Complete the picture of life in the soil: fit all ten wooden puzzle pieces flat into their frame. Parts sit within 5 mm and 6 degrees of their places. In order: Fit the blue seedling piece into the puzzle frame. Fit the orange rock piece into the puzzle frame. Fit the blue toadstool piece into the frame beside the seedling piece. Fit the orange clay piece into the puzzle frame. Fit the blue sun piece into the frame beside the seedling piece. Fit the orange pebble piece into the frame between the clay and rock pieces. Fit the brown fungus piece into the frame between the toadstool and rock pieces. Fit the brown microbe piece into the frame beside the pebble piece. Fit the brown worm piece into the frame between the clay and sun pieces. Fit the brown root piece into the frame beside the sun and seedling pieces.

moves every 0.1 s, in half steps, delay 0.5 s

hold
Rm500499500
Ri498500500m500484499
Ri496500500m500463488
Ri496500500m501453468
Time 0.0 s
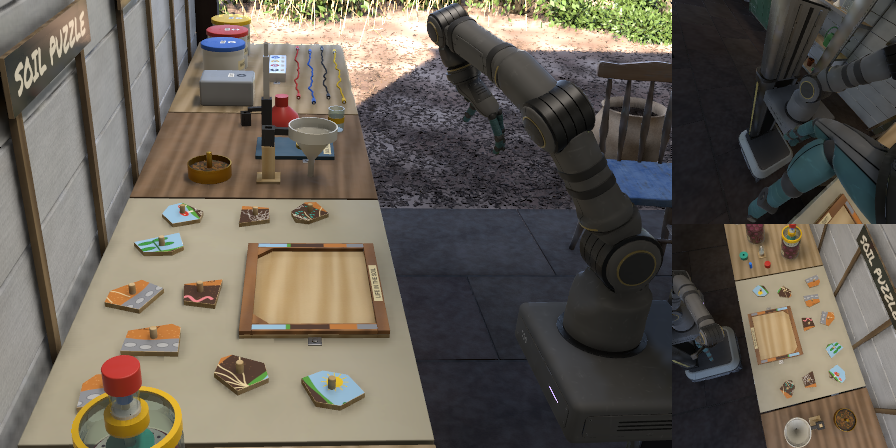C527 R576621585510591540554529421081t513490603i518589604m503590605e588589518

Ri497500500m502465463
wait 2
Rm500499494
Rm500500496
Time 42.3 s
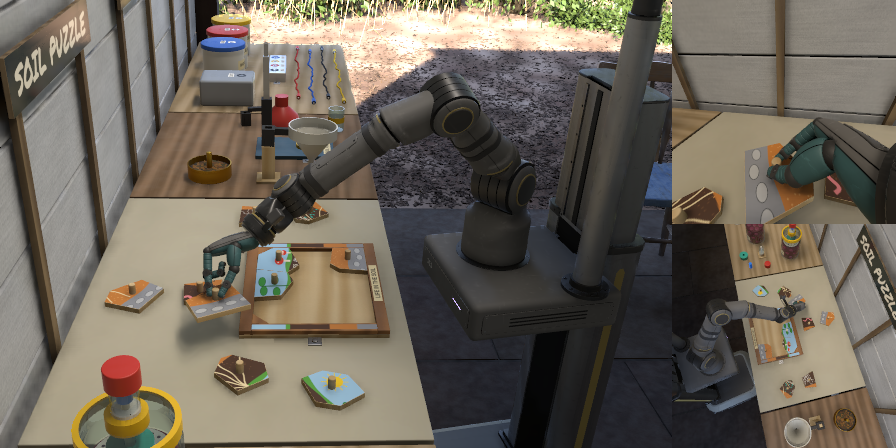C527 R458671520492572431401499511003t513528605i513547606m506538553e553596554

R628510537501424498500
R623514532501428498500
R610520531501434498500
R590530523500446498500
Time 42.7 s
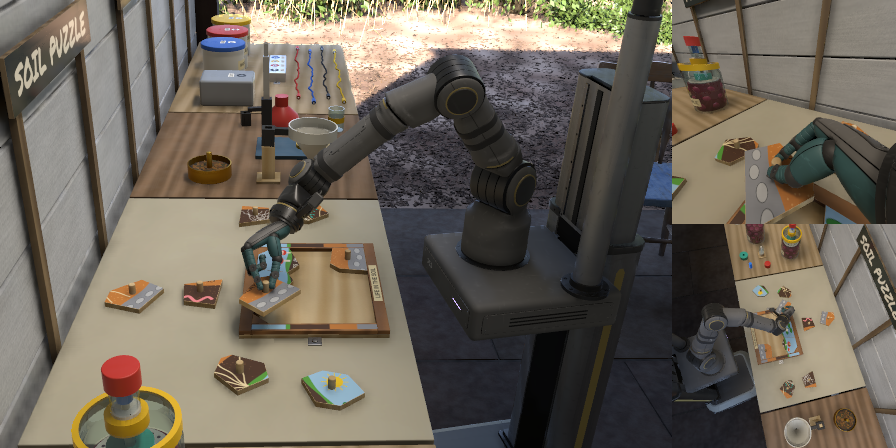C527 R479671525519572433404499472003t513528605i513547606m506538553e556591561

R569538520500458498500
R542542512
R524538506502484500500
R511528503
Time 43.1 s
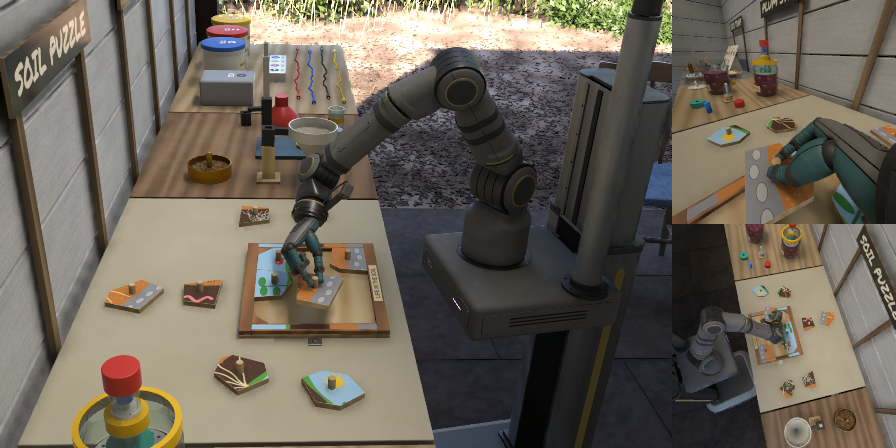C527 R499672531543572446422499438003t513528605i513547606m506538553e557589565

hold
R500508502
hold
hold
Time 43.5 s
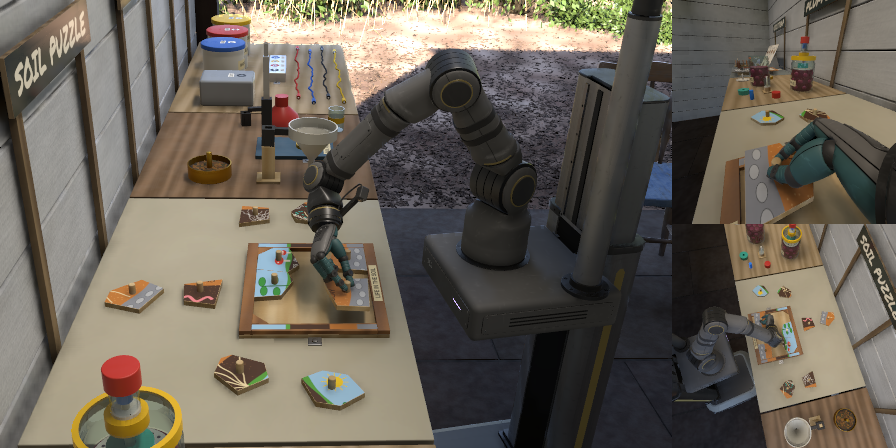C527 R512677534555572458439499420003t513528605i513547606m506538553e555591565

hold
hold
R498502500500500498500
R498506499499500496500
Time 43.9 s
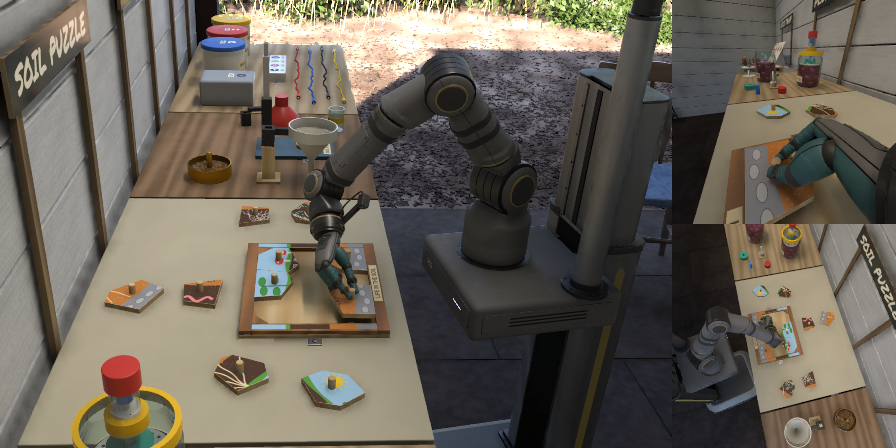C527 R514681535557572460442500418003t513528605i513547606m506538553e553592565

R498512499
R498514499
R500516500
R500516500
R503512497
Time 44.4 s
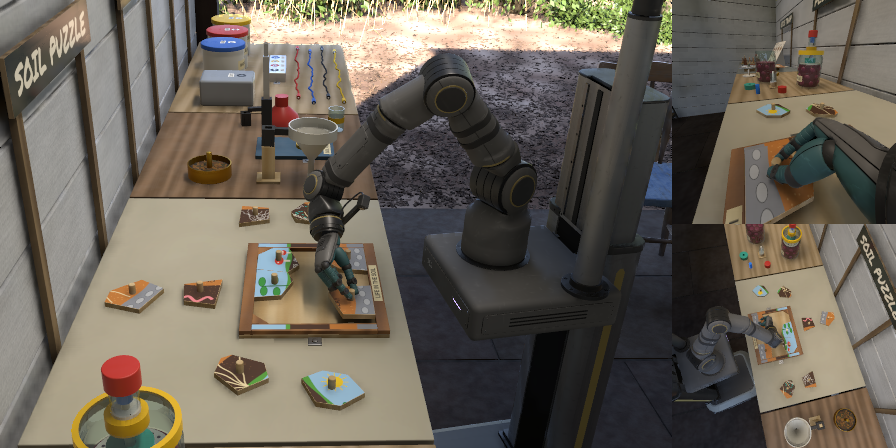C527 R514681535557572460442500418003t513528605i513547606m506538553e553592565

R503508497t501508498i501492498
R503506497t500503499i500497499e500504490
Rt500499500i500500499
Rt500499500i500501500
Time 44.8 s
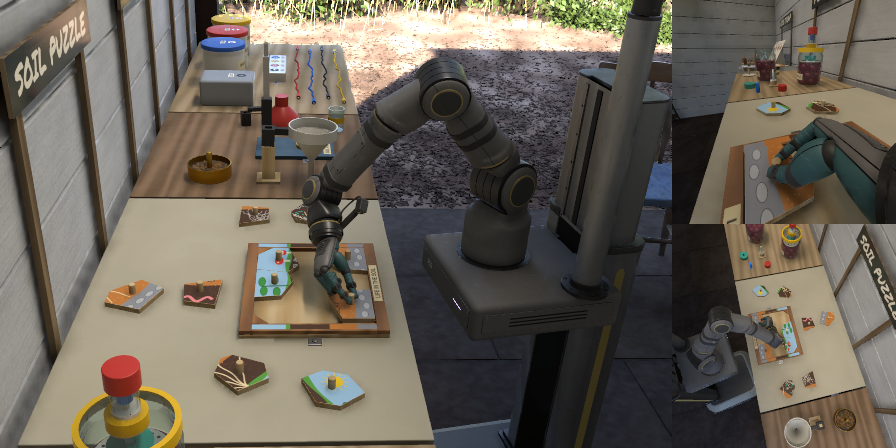C527 R513683534558571460442501418003t513528605i513547606m506538553e551594564

Rt500499500i500503500
Rt500498500i499504500
Rt500495499i499509499m500500502
Rt500491499i498518498m500499505
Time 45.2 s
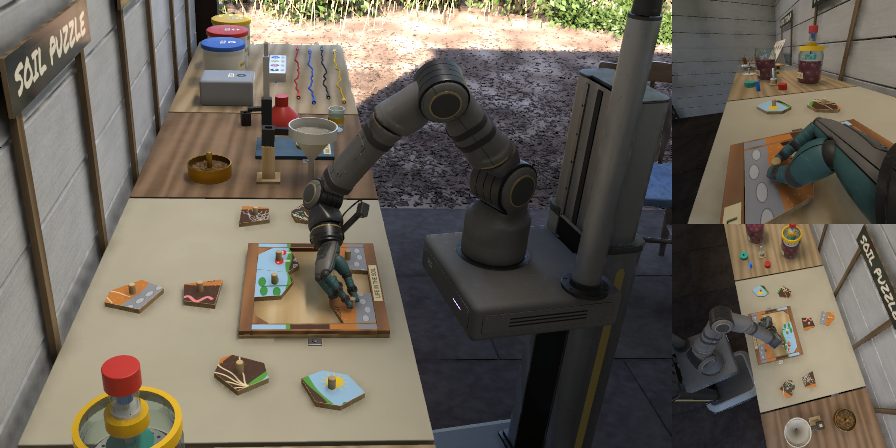C527 R514685534558571460442501418003t513527605i513547606m506538552e550595563

R500500500t500494499i499512497m500500504
Rt500498500i500505499m500500504
Rt500502500m500500505
hold
R500500500i500498500m500499503
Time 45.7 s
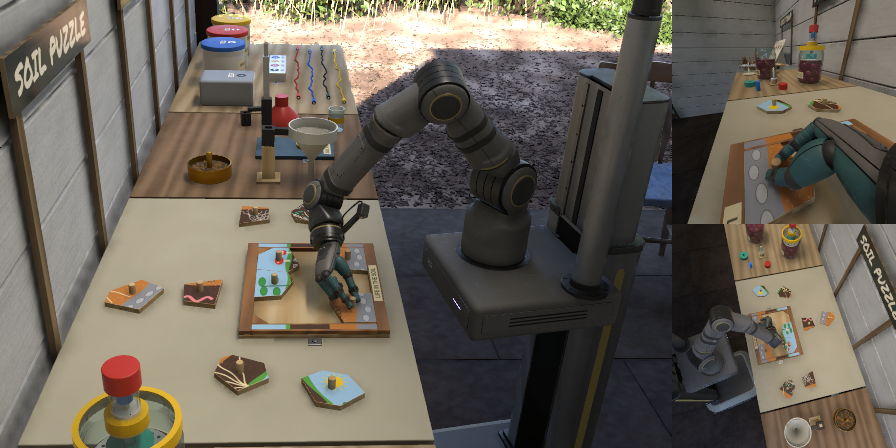C527 R514685534558571460442501418008t513523605i513550607m506538553e550595562

hold
Rm499500501
hold
Rm500500501
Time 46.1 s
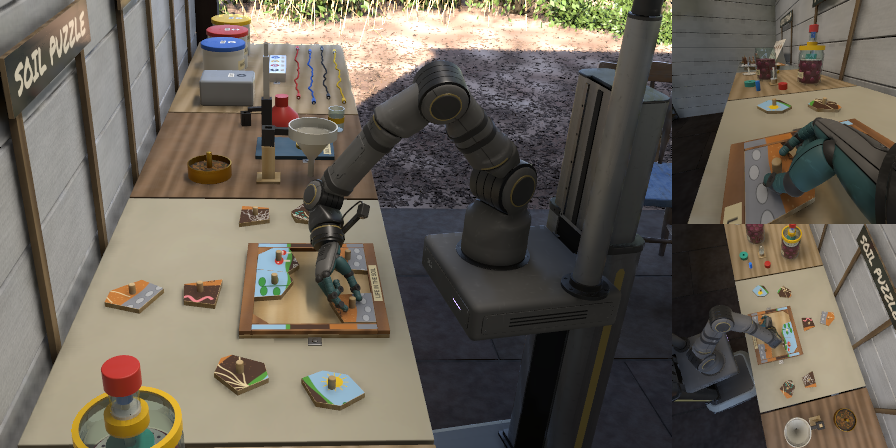C527 R514685534558571460442501418018t513519605i512560605m506537559e550595562

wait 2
R498486500500502500500
R497474495500504500500
R491458480503514505500
R484452459509526510500
R472454429516546517500
R462460404522564521500
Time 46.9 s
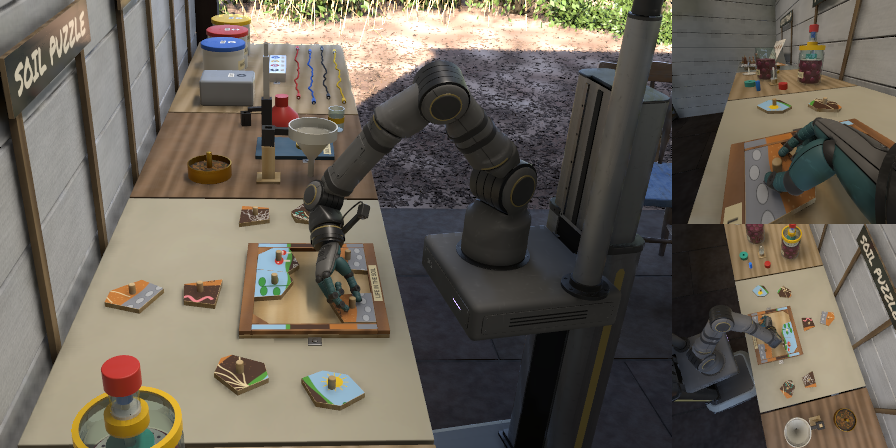C527 R514685534558571460442501418015t513520604i512559605m506536562e550595562

R460470386526582522500
R462476378529594520500
R470482376528604514500
R479486380527610508500
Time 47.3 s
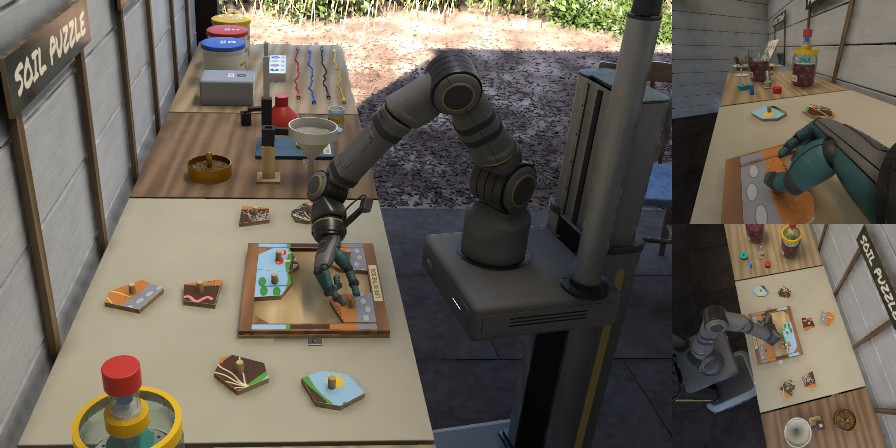C527 R512679530552574457436501423015t513520604i512559605m506536562e555591564

R493492388521614503500
R508496397515618501500e540530404
R521496408506620501500e539542392
R536498419499622504500
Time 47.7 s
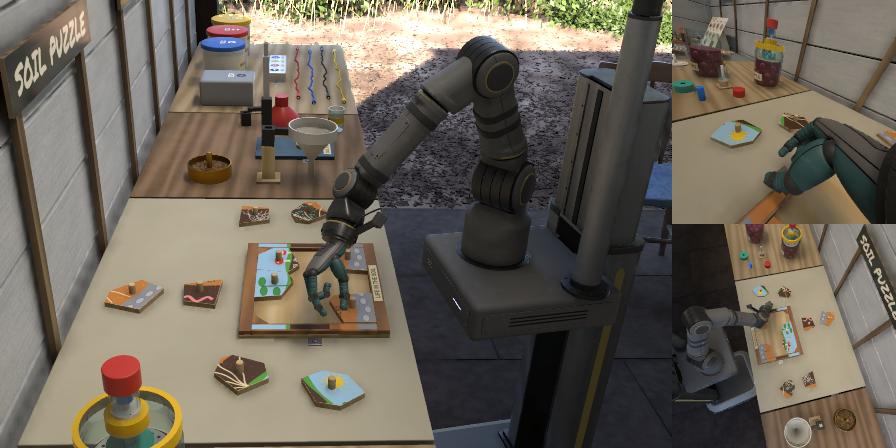C527 R505675512524585453410501457015t513520604i512559605m506536562e569584566

R554504435492622508500
R566508451485620514500
R574510467484610518500
R575512480483600525500
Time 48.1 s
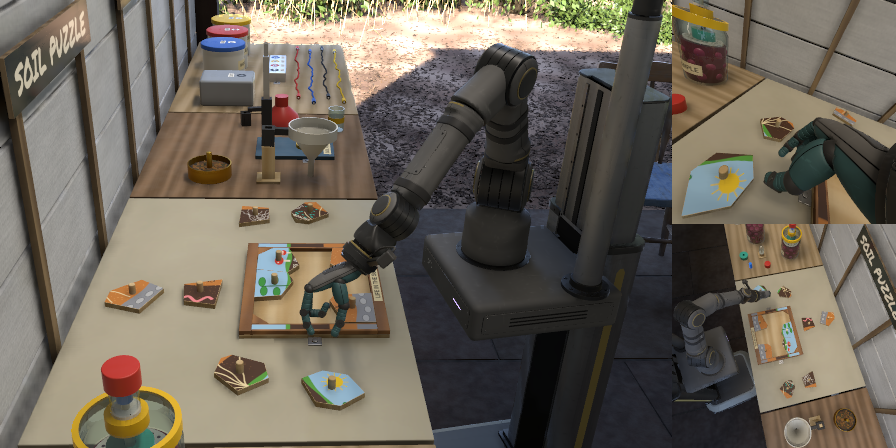C527 R502674495494590457401501516015t513520604i512559605m506536562e576585558

R570512491487582524500
R559514498489566523500
R542514502494546518500e505540468
R525516502497530511500e497530478
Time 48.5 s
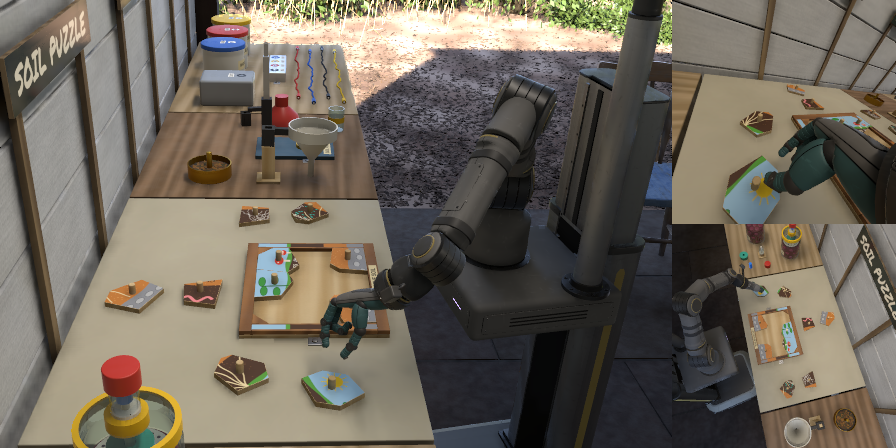C527 R508675485465587466431500572015t513520604i512559605m506536562e581594541

R513512503e489516488
R505508503e488508495
Re491502498
hold
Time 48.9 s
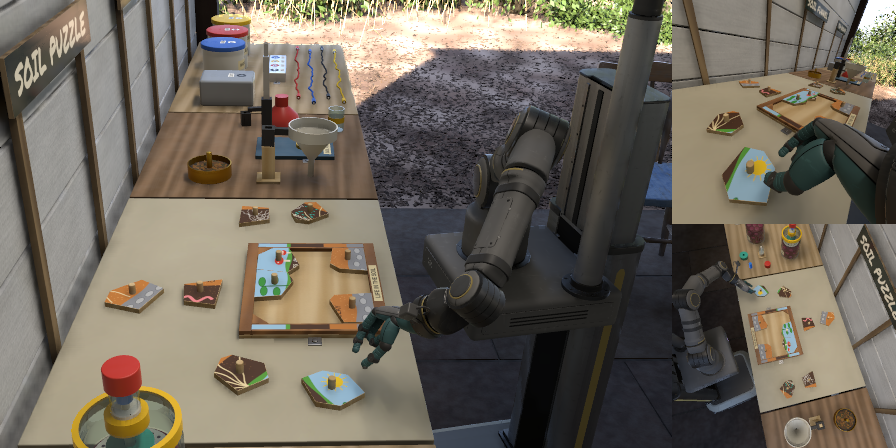C527 R518676483443580481468500595015t513520604i512559605m506536562e586603531

R498500500
hold
hold
hold
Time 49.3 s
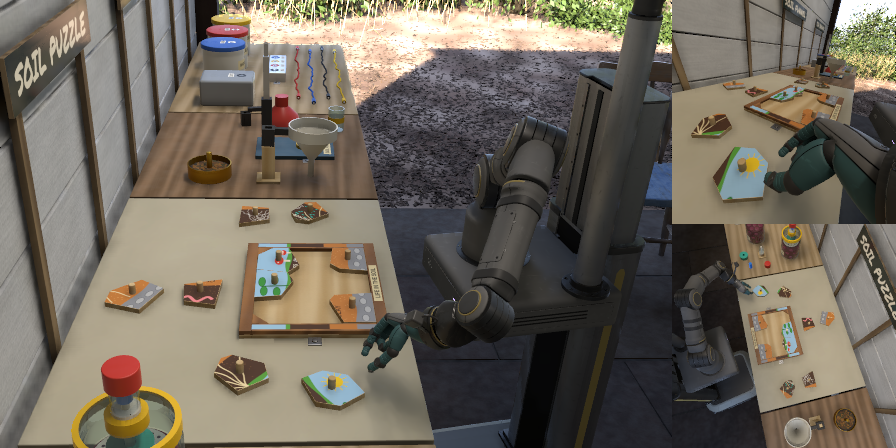C527 R521678484438577486478500597015t513520604i512559605m506536562e585607529

hold
hold
R497498505
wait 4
R479510497
R459520493500500502500
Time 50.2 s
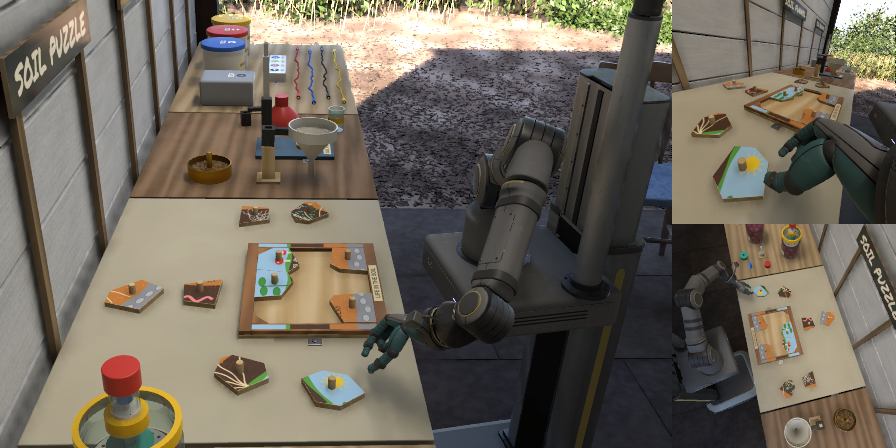C527 R521678483438577486477500597015t513520604i512559605m506536562e584607529

R437532488
R429536486
R435532487
R449526492498500500500t500503500i500498500
R468518495t500505500i500496500
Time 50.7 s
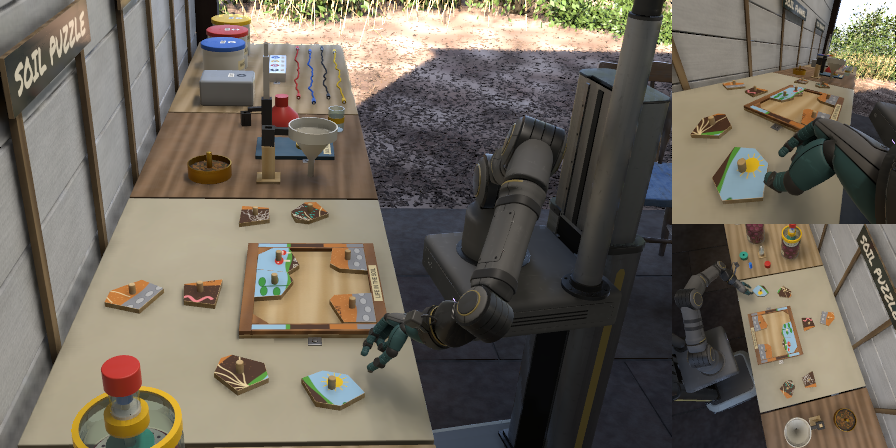C527 R520679484438577486477500597015t513520604i512559605m506536562e584607529

R485512497t500505500
R494508499t500504500i500496500
Rt500504500i500496500
Rt500504500i501496500
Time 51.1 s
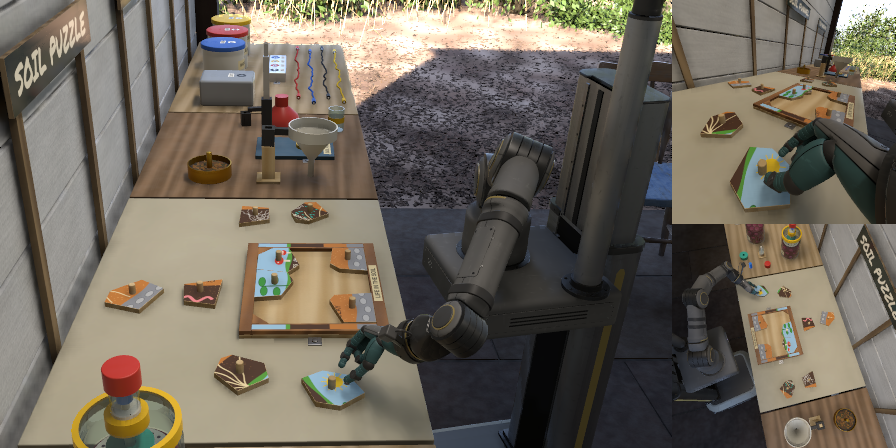C527 R510684482438577486478499597015t513520604i512559605m506536562e579613525

Rt500504500i501496500
Rt500505500i501496500
Rt500500499i500499500
Rt500504499i500497499m500500499
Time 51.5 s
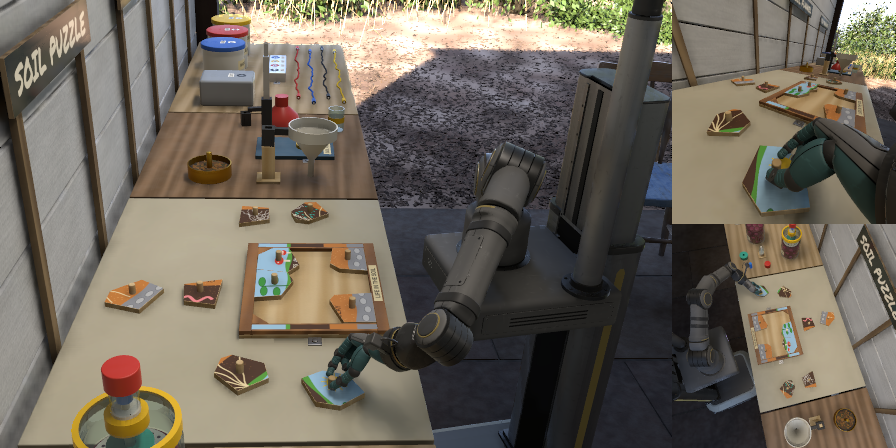C527 R507686481438577486478500598008t513525604i513555605m506536562e576616524

Rt501508497i501492497m500500497
R499496502
R499488502m500500497
R499476502m500500497
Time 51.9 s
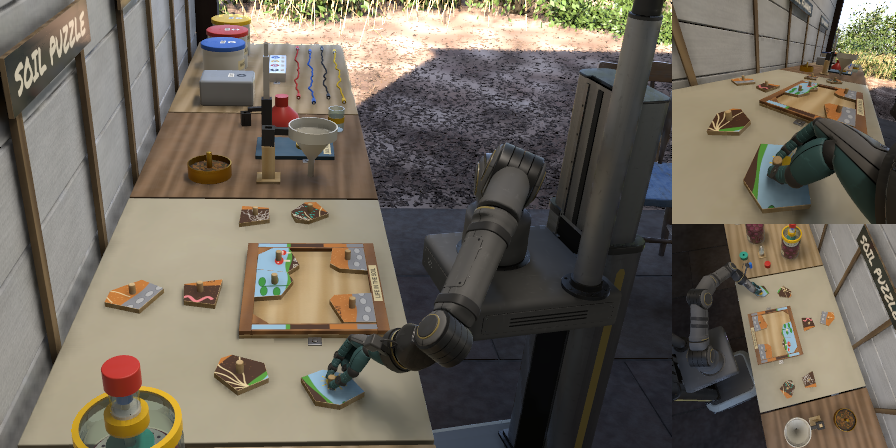C527 R506687481438577486478500597003t513529605i513551605m506536562e576616524

R498458507501496498500
R495444512501488498500m500500497
R487438524502472493500
R480444536504456491500
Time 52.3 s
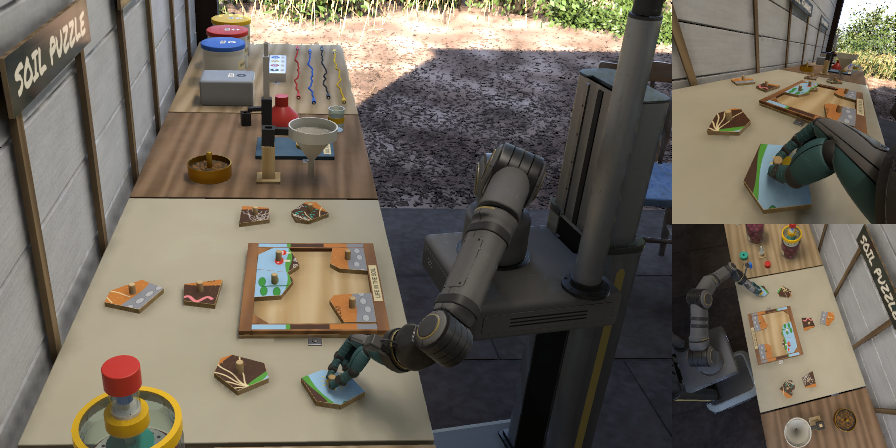C527 R506687481438577486478500597001t513530604i513550605m506537560e576616524

R473454548505438488500m500500498
R471464557507426486500
R468474563509418487500
R469482565509416487500m500501498
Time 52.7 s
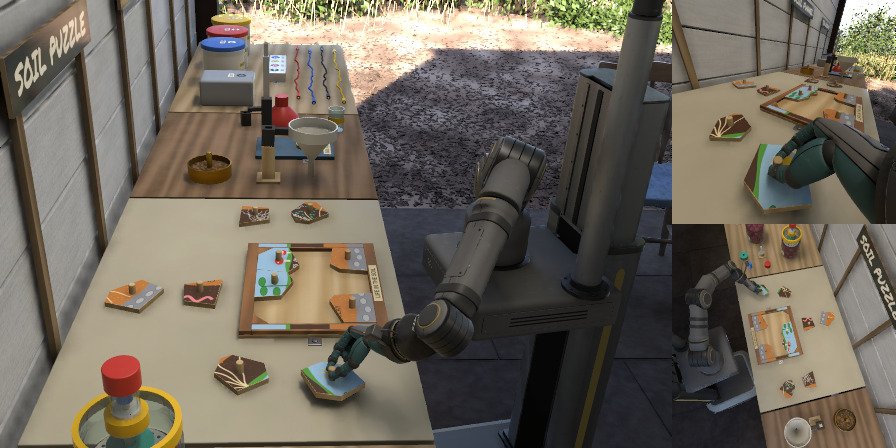C527 R506682481438577485476500597001t513530604i513550605m506537557e576613526

R469488565510414491500
R469490565508412492500
R468492563507412494500
R468494561505414497500
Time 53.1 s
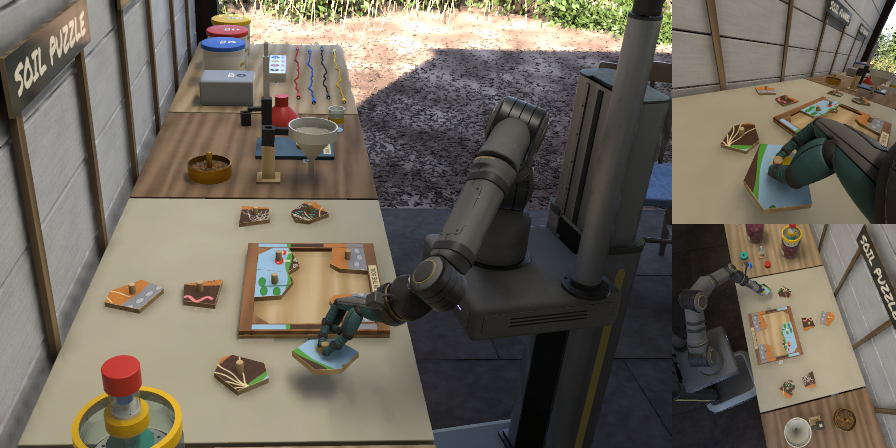C527 R503674487449581471450499586001t513530604i513550605m506537555e578598537

R472498556503420497500e497486540
R475500551501428498500e501496512
R476498547501432498500e495502497
R473496548498428500500
